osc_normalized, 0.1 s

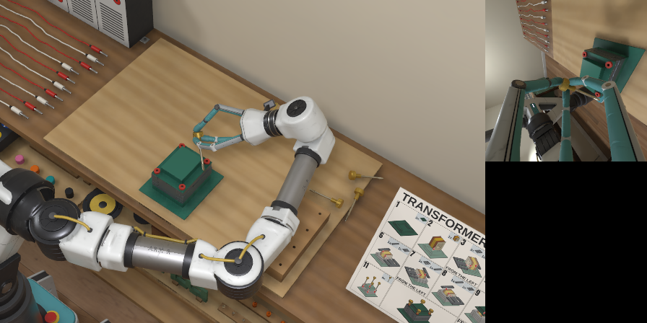R 505 -258 1008, -27 78 -57, -43 -62 -65, 12, tips 0 -14 199, 9 5 198, -10 6 198. Base. Camera -334 -905 2343, 51 31 -80, 59 -80 6

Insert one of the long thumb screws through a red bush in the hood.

[0.017, 0.063, -0.009, 0.148, -0.100, 0.046, 1.00, 0.000, 0.000, 0.000, 0.000, 0.000, 0.000, 0.000, 0.000, 0.000, 0.000, 0.000, 0.000]
